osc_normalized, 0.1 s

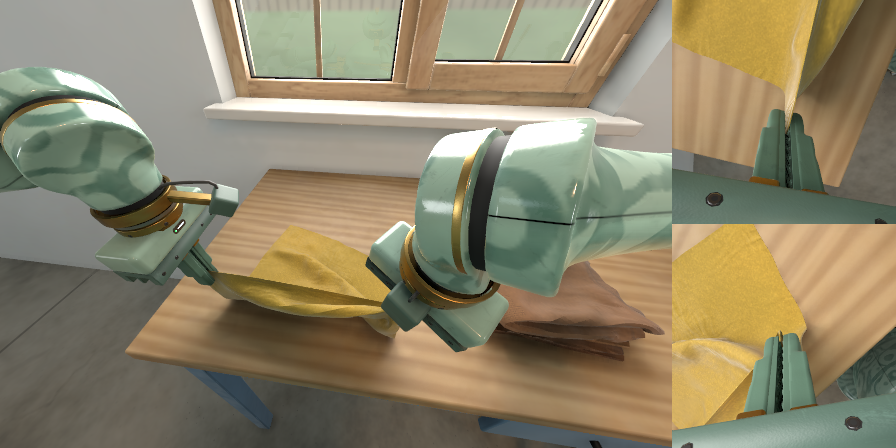R 435 -49 867, 26 4 -96, -61 -77 -20, 2. L 445 232 867, 12 -5 -99, -99 1 -12, 2. Base. Head 9 40. Camera 272 13 1137, 76 11 -65, 15 -99 0

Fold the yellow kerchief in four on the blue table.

[-0.004, 0.000, -0.001, -0.001, 0.005, 0.000, 1.00, -0.004, 0.000, -0.002, -0.002, 0.007, 0.001, 1.00, 0.000, 0.000, 0.000, 0.000, 0.000]
